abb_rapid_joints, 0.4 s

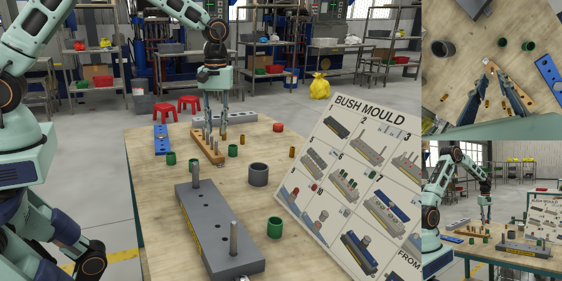R joints -2 35 -7 87 5 58 -66, 581 -30 120, 1 -1 -100, -86 51 -1, 30. Torso joints 353. Base. Camera 289 -852 431, 29 88 -38, 95 -32 -1
MoveAbsJ [-2.2,34.9,-7.5,86.8,4.6,58.2,-65.9], vmax, fine, tool0;
g_MoveTo 30.0;
Set_torso [352.9];
Set_base [0.0,0.0,0.0];

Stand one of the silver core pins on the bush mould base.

MoveAbsJ [-2.4,35.5,-7.2,86.8,4.8,57.5,-65.6], vmax, fine, tool0;
Set_base [-0.1,-0.2,0.0];
